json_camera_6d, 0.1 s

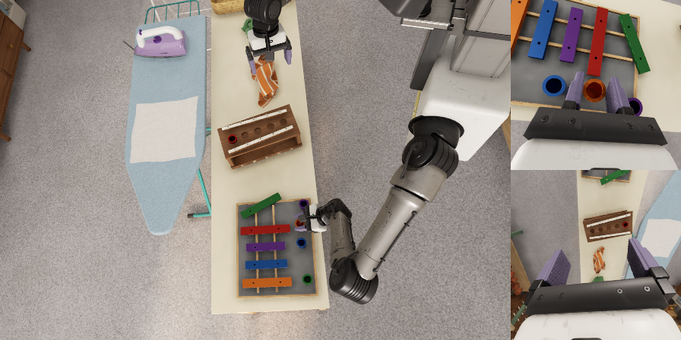R 43 -311 1078, 14 59 79, -96 28 -4, 94. L 166 198 1400, -68 30 67, -4 -92 38, 37. Base. Camera 1483, -17 -36 -92
{"right": {"position": [0.043, -0.311, 1.078], "rotation": [0.245, 0.757, -0.605, -0.960, 0.278, -0.040], "gripper": 0.094}, "left": {"position": [0.166, 0.198, 1.400], "rotation": [-0.730, -0.230, -0.643, -0.041, -0.925, 0.378], "gripper": 0.037}, "base": [0.000, 0.000, 0.000]}

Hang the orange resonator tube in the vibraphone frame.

{"right": {"position": [0.043, -0.311, 1.078], "rotation": [0.244, 0.758, -0.605, -0.960, 0.278, -0.040], "gripper": 0.094}, "left": {"position": [0.162, 0.190, 1.384], "rotation": [-0.730, -0.231, -0.644, -0.042, -0.925, 0.379], "gripper": 0.026}, "base": [0.000, 0.000, 0.000]}
